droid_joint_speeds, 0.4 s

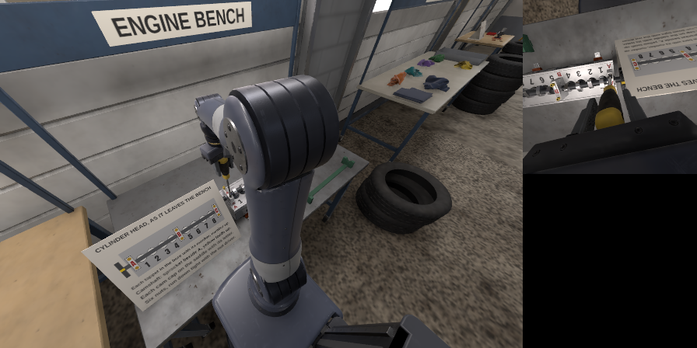R joints 12 12 93 0 75 161, 414 -77 329, -1 0 -100, -11 99 0, 45. Torso joints 574. Base. Head -40 48. Camera 1 102 778, 51 -43 -74, -65 -76 0

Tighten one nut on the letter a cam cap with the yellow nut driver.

[0.00, -0.01, 0.03, 0.01, -0.03, -2.16, 0.59, 0.000, 0.000, 0.000, 0.000, 0.00, 0.00]
